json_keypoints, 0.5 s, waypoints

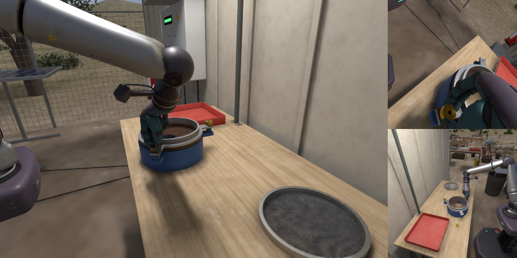R 440 -179 903, 1 -1 -100, -2 100 -1, 17, tips 15 29 124, 24 62 125, 6 61 125, -10 43 56, -22 41 51. Base. Camera 243 -675 1162, 50 77 -39, 83 -56 -4
{"arm": {"points": [438.8, -177.3, 1023.0, 440.1, -197.3, 903.2, 439.4, -159.8, 902.8], "thumb": [15.1, 29.4, 123.7], "index": [24.0, 62.4, 125.1], "middle": [5.9, 61.2, 124.6], "ring": [-10.3, 42.9, 55.7], "little": [-21.6, 41.5, 51.1]}, "base": [0.0, 0.0, 0.000]}

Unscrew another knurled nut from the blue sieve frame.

{"arm": {"points": [439.6, -178.4, 1023.0, 444.6, -187.8, 902.9, 433.5, -168.2, 903.1], "thumb": [16.9, 48.2, 118.1], "index": [22.5, 52.9, 122.2], "middle": [6.1, 52.8, 121.0], "ring": [-10.6, 42.9, 55.6], "little": [-20.7, 40.4, 52.2]}, "base": [-0.3, -0.6, 0.000]}
